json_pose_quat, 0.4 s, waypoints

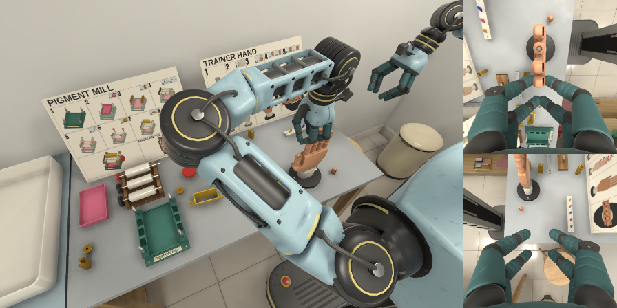R 403 -242 237, 1 50 -87, 100 -2 0, 26, tips 18 -21 131, 19 21 131, -19 21 131, -19 -21 131. L 354 60 225, 2 -2 -100, -100 3 -2, 10, tips 19 12 130, 19 -14 130, -19 -5 130, -19 5 130. Base. Camera 60 401 676, 57 -23 -79, -41 -91 -3
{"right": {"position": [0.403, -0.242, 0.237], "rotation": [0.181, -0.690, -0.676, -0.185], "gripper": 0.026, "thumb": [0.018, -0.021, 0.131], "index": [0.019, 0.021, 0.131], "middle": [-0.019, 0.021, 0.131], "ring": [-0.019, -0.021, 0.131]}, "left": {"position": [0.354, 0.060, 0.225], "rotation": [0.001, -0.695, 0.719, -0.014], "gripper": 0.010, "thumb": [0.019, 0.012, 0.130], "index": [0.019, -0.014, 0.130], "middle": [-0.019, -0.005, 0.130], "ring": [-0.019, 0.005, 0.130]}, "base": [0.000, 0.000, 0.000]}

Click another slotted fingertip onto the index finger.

{"right": {"rotation": [0.181, -0.690, -0.676, -0.184]}, "left": {"position": [0.354, 0.060, 0.216], "rotation": [0.002, -0.695, 0.719, -0.010], "gripper": 0.000, "thumb": [0.019, -0.007, 0.121], "index": [0.019, 0.016, 0.112], "middle": [-0.019, 0.023, 0.111], "ring": [-0.019, -0.022, 0.111]}}
